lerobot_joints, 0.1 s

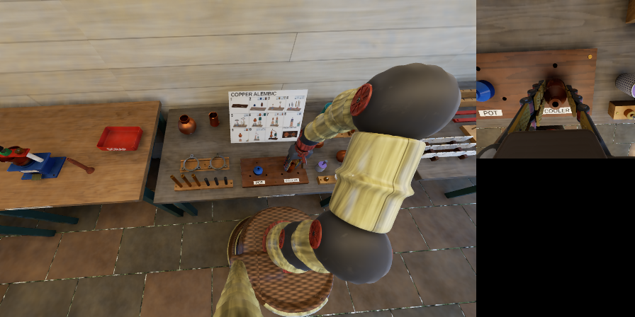R joints 18 0 41 114 0 25 -19, 406 -123 61, 0 0 -100, 0 -100 0, 41. Torso joints 120. Base. Camera 40 186 872, 47 -3 -88, -6 -100 0
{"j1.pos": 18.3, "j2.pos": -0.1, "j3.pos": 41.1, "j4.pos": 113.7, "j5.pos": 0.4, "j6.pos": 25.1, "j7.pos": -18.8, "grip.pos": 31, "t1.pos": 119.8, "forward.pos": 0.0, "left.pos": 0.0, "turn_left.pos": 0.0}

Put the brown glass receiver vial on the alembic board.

{"j1.pos": 18.3, "j2.pos": 0.4, "j3.pos": 41.5, "j4.pos": 113.4, "j5.pos": 0.6, "j6.pos": 24.4, "j7.pos": -19.0, "grip.pos": 28, "t1.pos": 119.8, "forward.pos": -0.1, "left.pos": 0.0, "turn_left.pos": 0.0}
